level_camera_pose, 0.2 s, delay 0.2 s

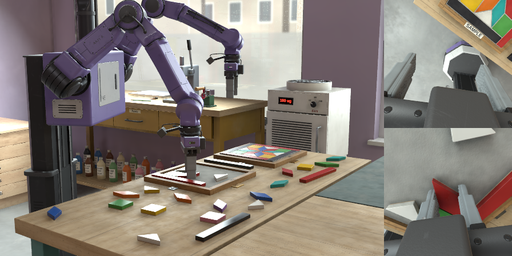R -8 420 1582, 0 100 0, 13 0 -99, 32. L 157 221 2058, 0 100 0, -22 0 -98, 94. Base. Camera 445, 0 17 99, 100 1 0
R498605645500600500513500401032 L539555764500600500478500402094 B500500500

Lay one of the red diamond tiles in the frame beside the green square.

R498605645500600500513500401043
